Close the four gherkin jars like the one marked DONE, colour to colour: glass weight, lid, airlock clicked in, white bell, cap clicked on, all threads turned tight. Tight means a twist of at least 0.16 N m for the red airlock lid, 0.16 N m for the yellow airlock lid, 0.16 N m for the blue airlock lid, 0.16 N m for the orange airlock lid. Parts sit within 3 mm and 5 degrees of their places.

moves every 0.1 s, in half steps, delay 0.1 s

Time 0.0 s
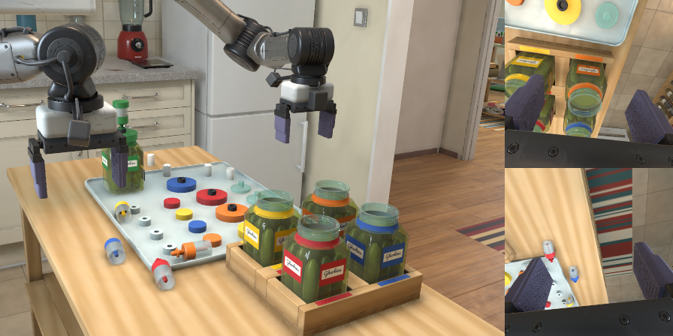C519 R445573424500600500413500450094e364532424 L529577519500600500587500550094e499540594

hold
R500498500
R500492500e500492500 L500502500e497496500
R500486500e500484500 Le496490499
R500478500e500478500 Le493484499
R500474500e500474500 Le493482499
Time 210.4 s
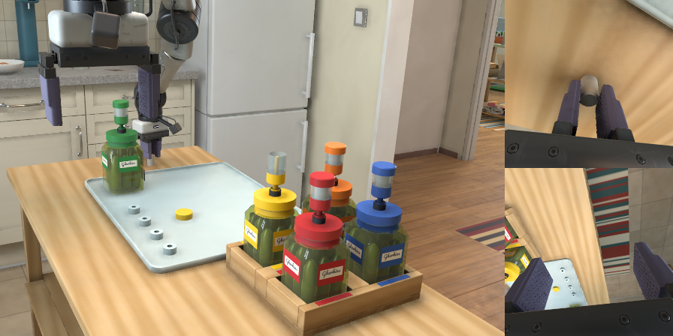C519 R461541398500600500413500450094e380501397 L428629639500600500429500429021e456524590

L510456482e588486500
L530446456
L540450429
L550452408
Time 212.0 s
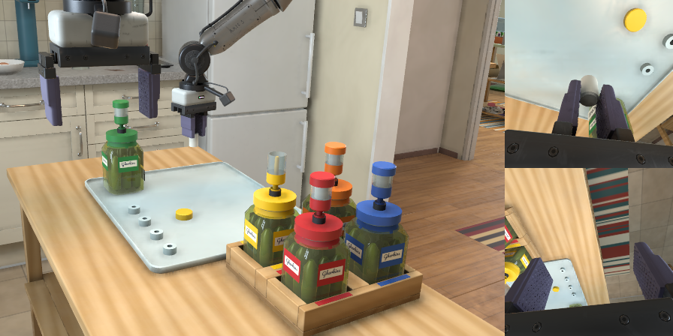C519 R462541398500600500413500450094e380501397 L473588559500600501429500429021e528485571

L563458387
L564458386
L564458386
L564458386
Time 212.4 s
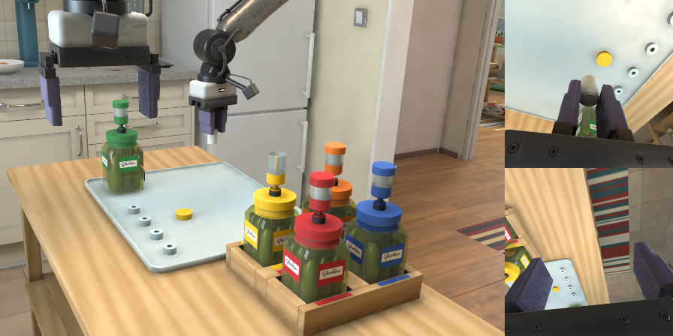C519 R462541398500600500413500450094e380501397 L486579535500600500429500429021e533476568

L563460387
L563460387
L564462386
L564462386
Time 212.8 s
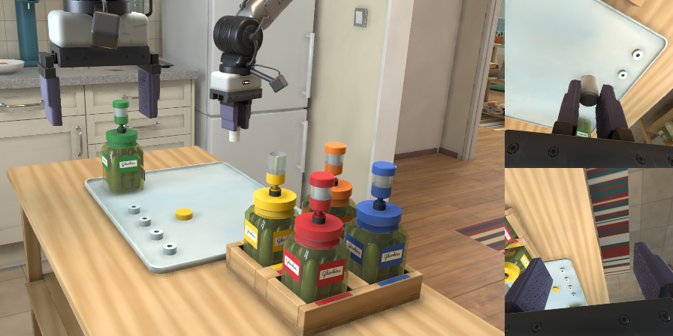C519 R462541398500600500413500450094e380501397 L499571511500600500429500429021e536473563

L563464384e517502452
L563468387e517504443
L561472391
L547488414
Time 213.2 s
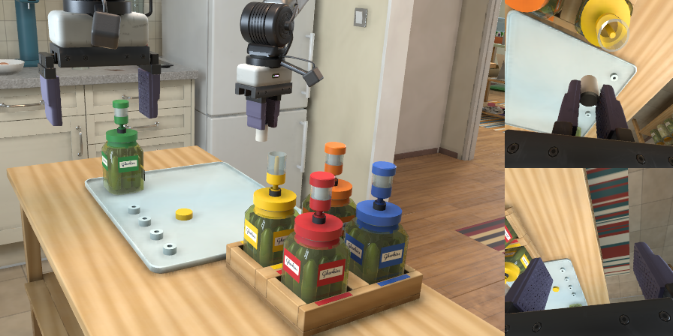C519 R462541398500600500413500450094e380501397 L512564488499600500429500429021e539474552

L528508446
L513516476
hold
hold
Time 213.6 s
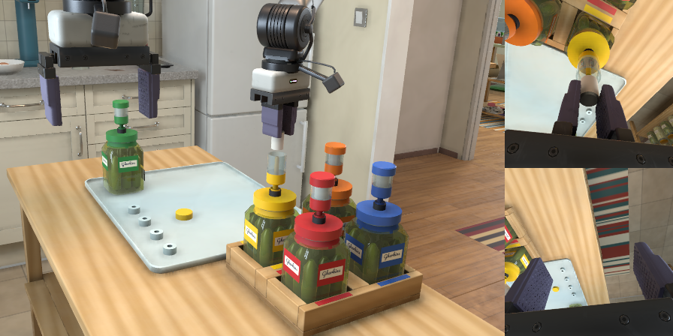C519 R462541398500600500413500450094e380501397 L515566483500600500429500429021e540476547

hold
L500500500
L500504500
L500516500
L500528500
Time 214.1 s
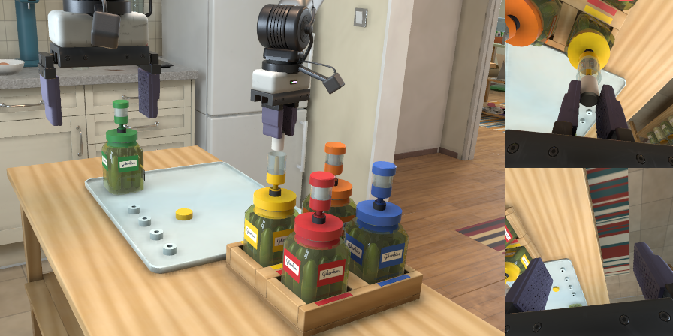C519 R462541398500600500413500450094e380501397 L515568483500600500429500429021e540477546

L500536500
L500534500
L500524500
L500510500500500500510
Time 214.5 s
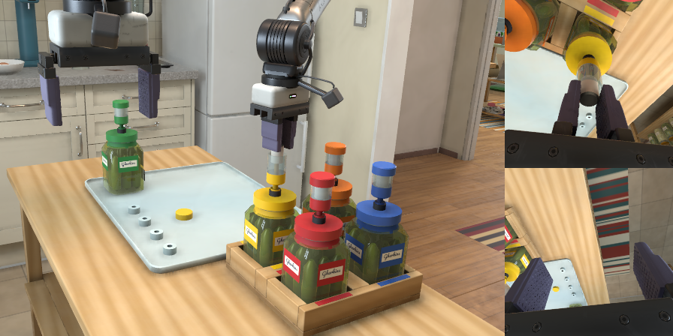C519 R461541398500600500413500450094e380501397 L515574483500600500429500429021e539480544

L500504500500500500508
hold
L500500500
hold
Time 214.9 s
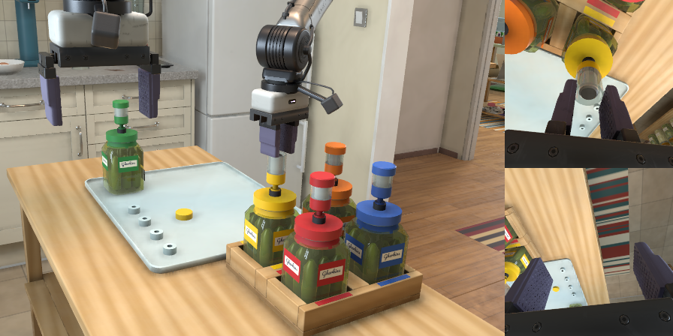C519 R461541398500600500413500450094e380501397 L515575483500600500429500429029e539480544

hold
hold
hold
L494488508
L484482518500500500527
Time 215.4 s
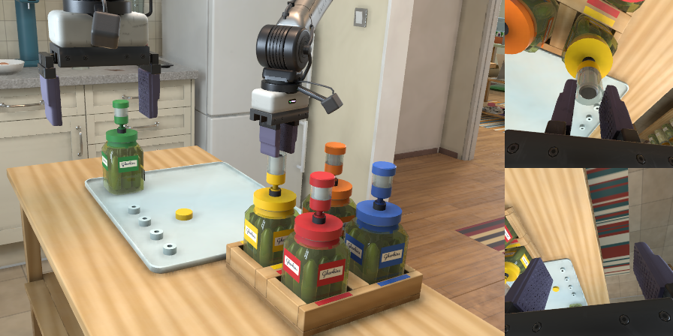C519 R461541398500600500413500450094e380501397 L514573484500600500429500429029e539480545

L462502547
L439530572
L426548590
L423554593
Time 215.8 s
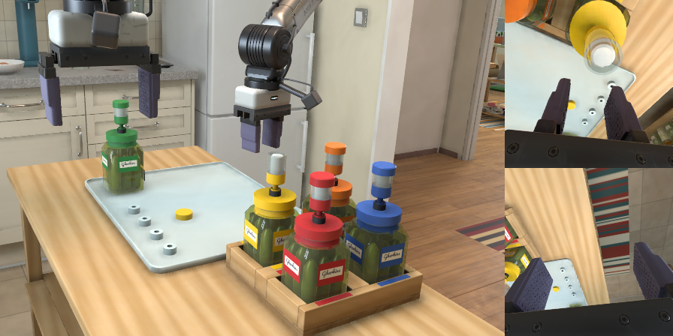C519 R461541398500600500413500450094e380501397 L503578496500600500429500429051e537481551

L422560592
L422562592
L425564589
L426568590e475550511
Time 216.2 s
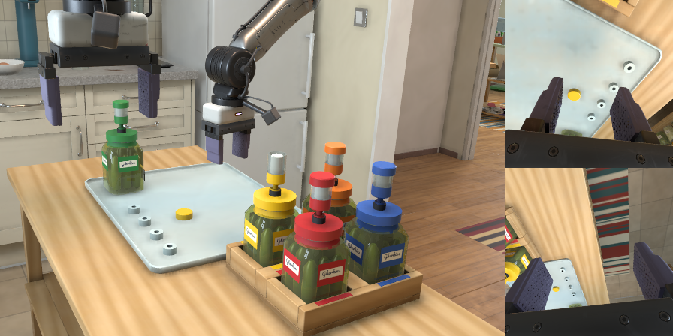C519 R462541398500600500413500450094e380501397 L487591516500600500429500429056e533489556

L428572586
L429574585
L433580580
L439586575
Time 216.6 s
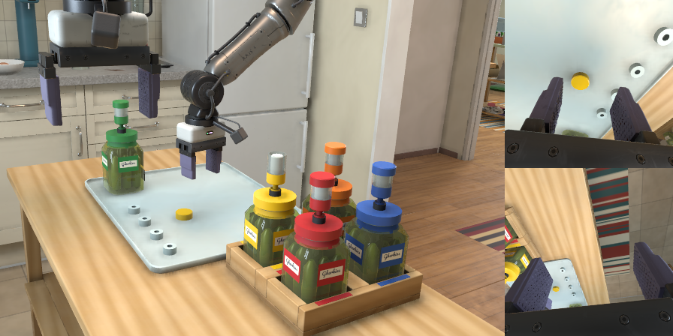C519 R462541398500600500413500450094e380501397 L471609536500600500429500429056e525502558

L452584556
L469574537
L487546516
hold
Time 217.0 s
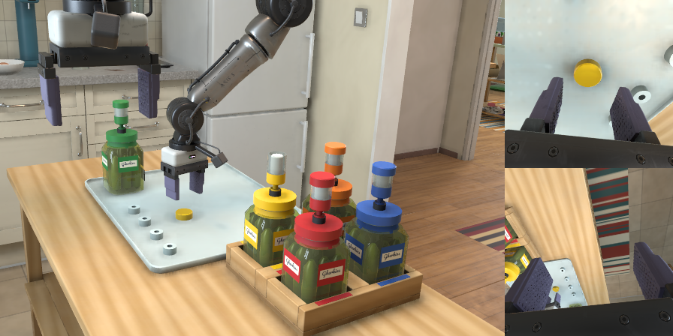C519 R461541398500600500413500450094e380501397 L465622542500600500429500429056e516513558

hold
hold
L500524500
L500546500
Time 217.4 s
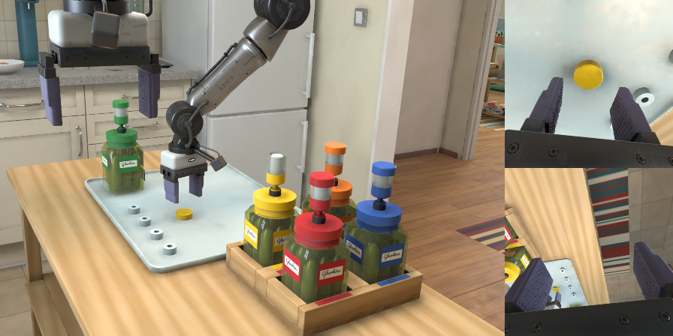C519 R462541398500600500413500450094e380501397 L465625543500600500429500429056e515514558

L500554500
L500546500499500499460
L501528501499500499460
L500512500500500500460
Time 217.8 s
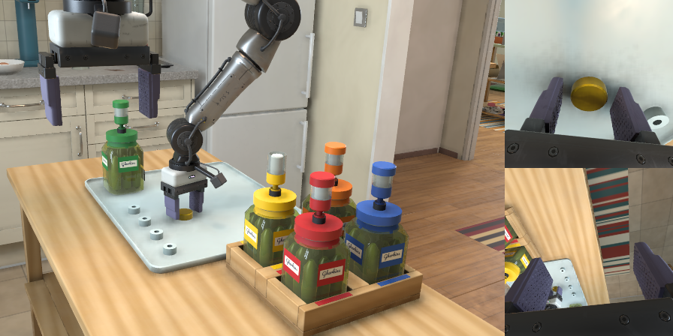C519 R461541398500600500413500450094e380501397 L465633543500600500429500429051e510520556

hold
L500502500500500500460
L499500501500500500461
hold
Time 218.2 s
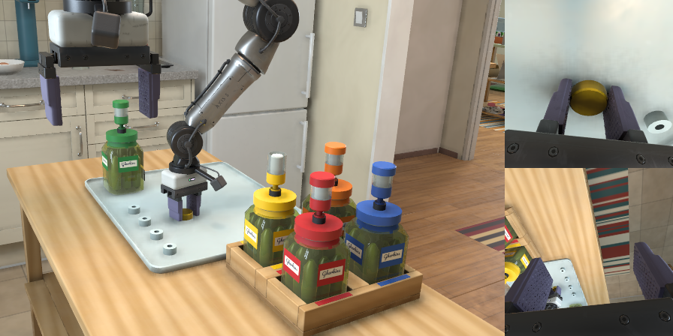C519 R462541398500600500413500450094e380501397 L465633542500600500429500429039e510520556

hold
hold
L503468497
L507434490
L526410472497500497500
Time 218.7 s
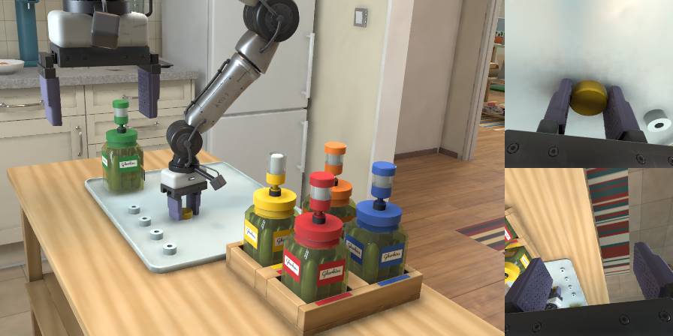C519 R461541398500600500413500450094e380501397 L465629542500600500429500429038e514516557

L541404451496500496500
L554406435494500494500
L561410428494500494500
L562416424494500494500
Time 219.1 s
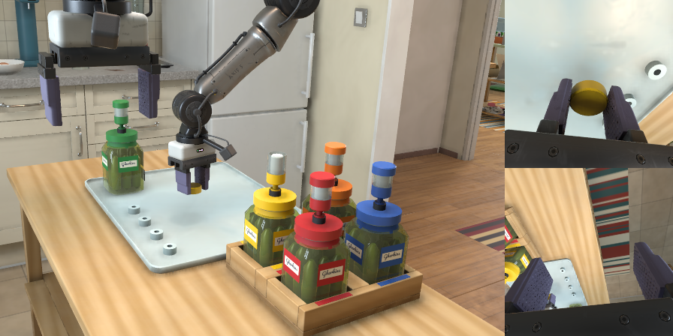C519 R462541398500600500413500450094e380501397 L476607530504600497429500429038e525502558

L565420421494500494500
L565424418494500494500e537442486
L568426418494500494500
L568428418493500493500
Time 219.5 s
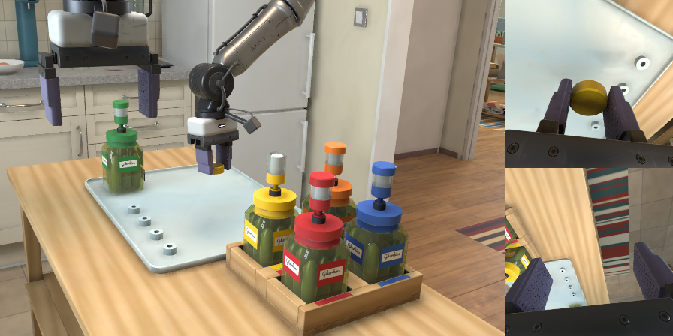C519 R462541398500600500413500450094e380501397 L488593515507600493429500429038e532490556

L568430418493500493500
L570432417494500494500
L570436414493500496500
L568440415494500494500
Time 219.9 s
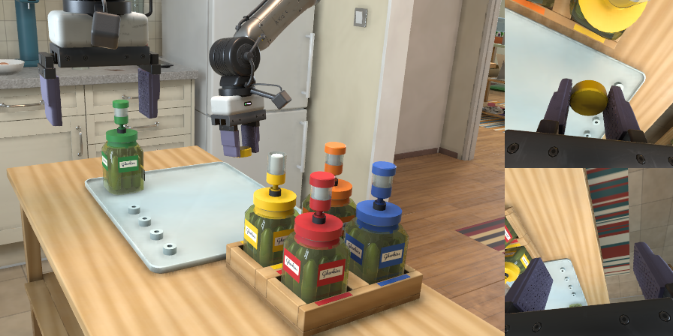C519 R462541398500600500413500450094e380501397 L504577496512599488429500429038e536481554

L564450422494500494500
L547476445496500496500
L526500469
L509508489
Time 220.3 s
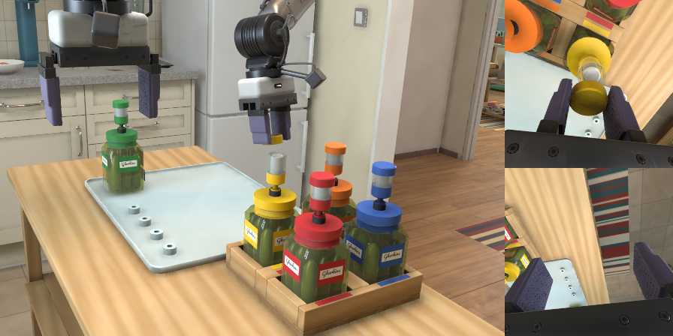C519 R462541398500600500413500450094e380501397 L514571484515598485429500429038e538479550

hold
hold
L500502500
L500502500499500499500
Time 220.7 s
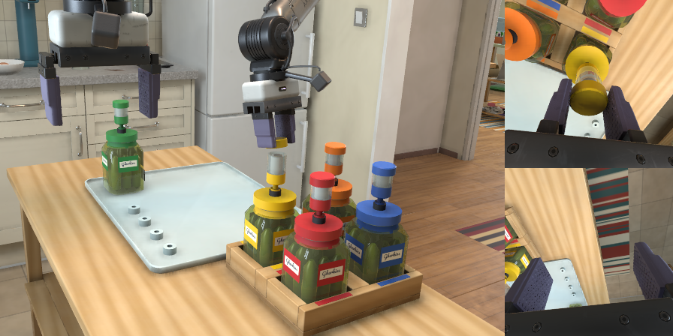C519 R462541398500600500413500450094e380501397 L514571483515598485429500429038e538480550

L500506500492500491500
L500508500484500484500
L499510501486500486500
L499508499492500491500
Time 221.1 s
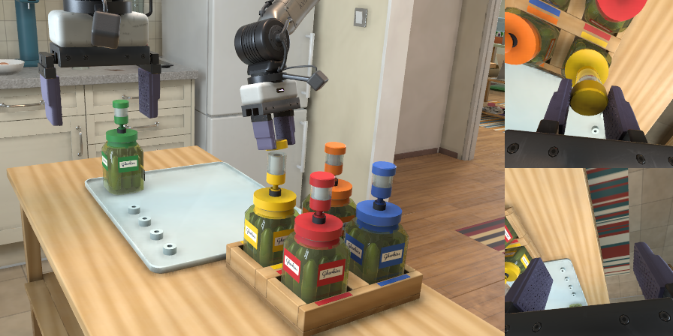C519 R461541398500600500413500450094e380501397 L514573483522595478429500429038e537481551

L500506497
L503506497500500500500
L504508499508500509500
L504508499518500518500
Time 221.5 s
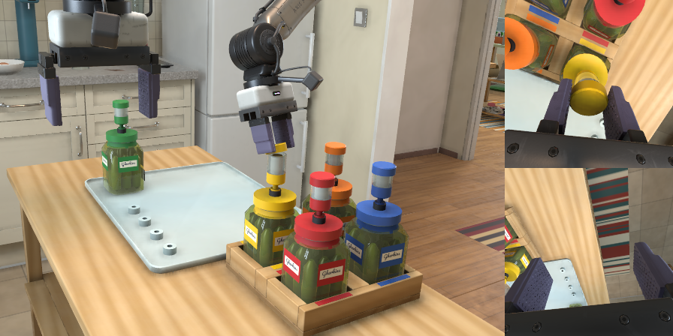C519 R461541398500600500413500450094e380501397 L515574483522595478429500429038e537482550

L503506497524500524500
L503504497524500524500
L501504499523500523500
L500504500520500520500
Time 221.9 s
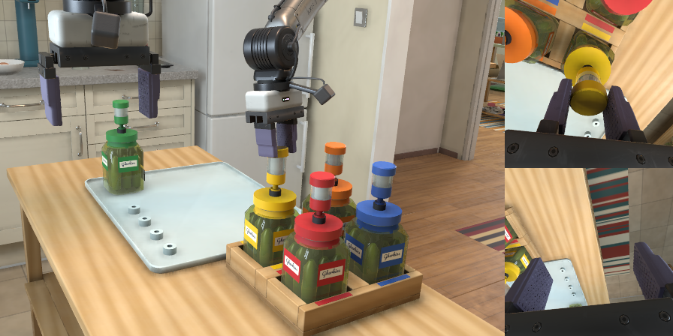C519 R461541398500600500413500450094e380501397 L515575483505600495429500429038e538481546

L500502500511500511500
hold
hold
L500510500e501500490
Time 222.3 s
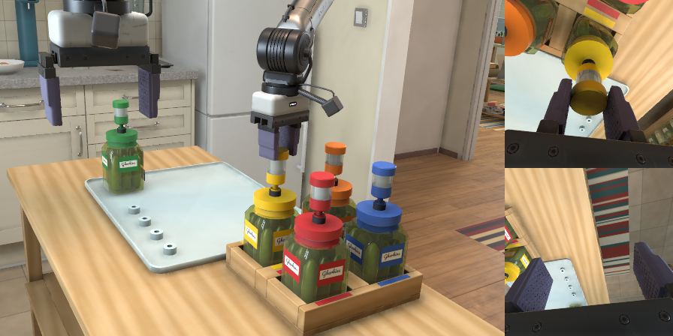C519 R462541398500600500413500450094e380501397 L515576483500600500429500429038e539481544

L500520500
L499522499
L499526501
hold
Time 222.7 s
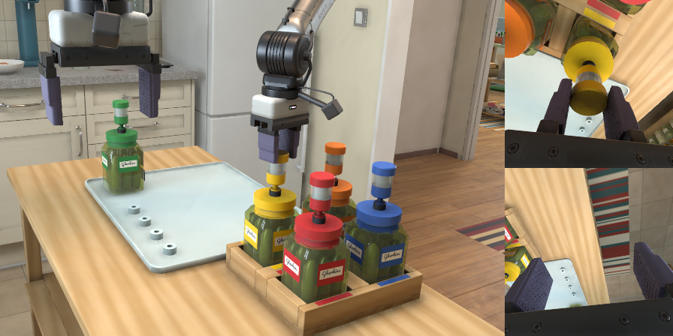C519 R462541398500600500413500450094e380501397 L515577483500600500429500429039e539482543

L500524500
hold
hold
L500510500
L500500500
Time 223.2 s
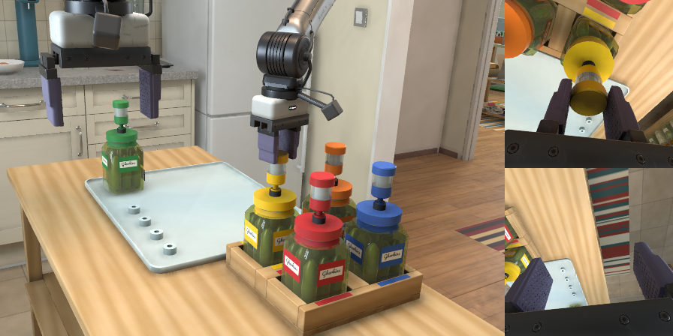C519 R462541398500600500413500450094e380501397 L515577483500600500429500429038e539482543

L500496500
hold
hold
hold
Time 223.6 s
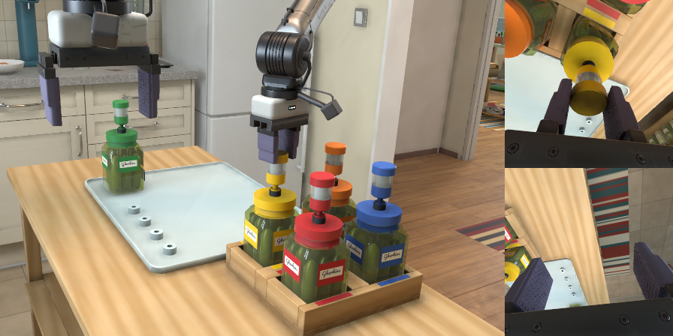C519 R461541398500600500413500450094e380501397 L515577483500600500429500429038e539482543

L500500500
hold
hold
hold
L500500500500500500513
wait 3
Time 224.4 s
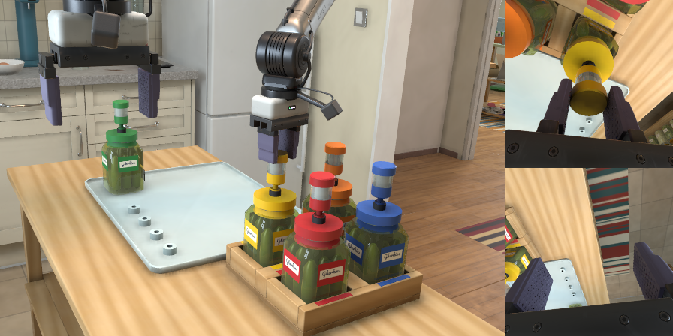C519 R462541398500600500413500450094e380501397 L515577483500600500429500429046e539481543

hold
hold
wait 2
L496468501
L489434503500500500540
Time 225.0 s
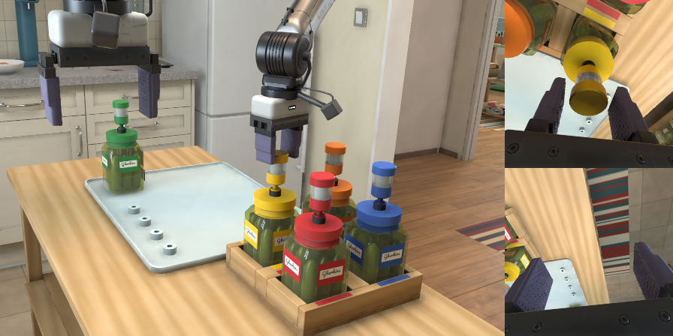C519 R461541398500600500413500450094e380501397 L514573483500600500429500429051e539480544

L466414508500500500540
L435414514501500501540
L409422520501500501539
L404434522
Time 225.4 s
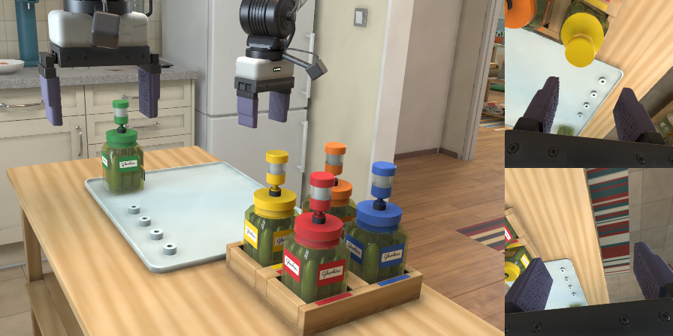C519 R462541398500600500413500450094e380501397 L500556486500600500429500429077e540475548

L412452520500500500500
L429470514
L459486507
L484496504
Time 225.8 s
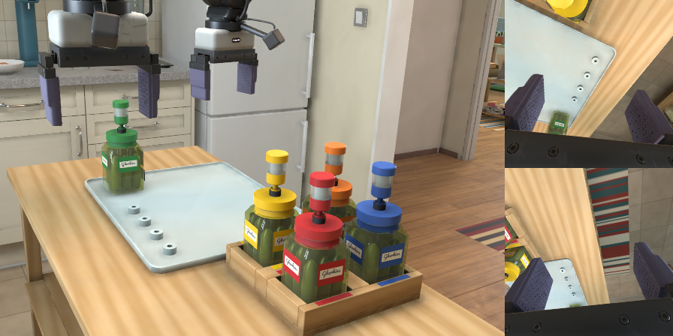C519 R461541398500600500413500450094e380501397 L488550488500600500429500429094e539477546

hold
hold
hold
hold
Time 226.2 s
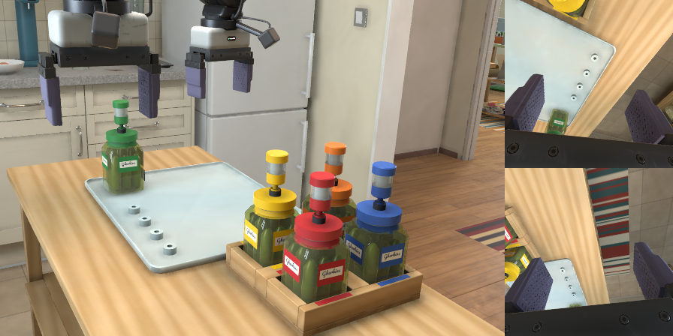C519 R462541398500600500413500450094e380501397 L488550489500600500429500429094e539477546

hold
hold
hold
hold
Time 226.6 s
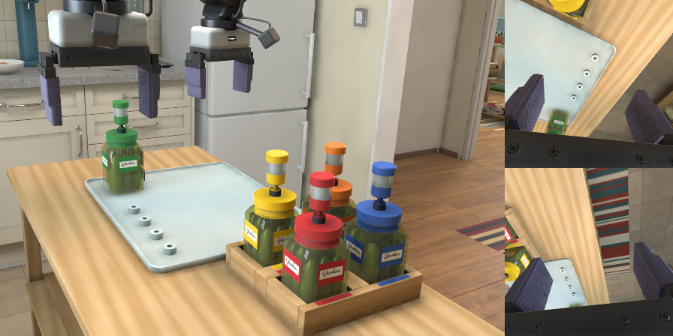C519 R462541398500600500413500450094e380501397 L488550489500600500429500429094e539477546

done
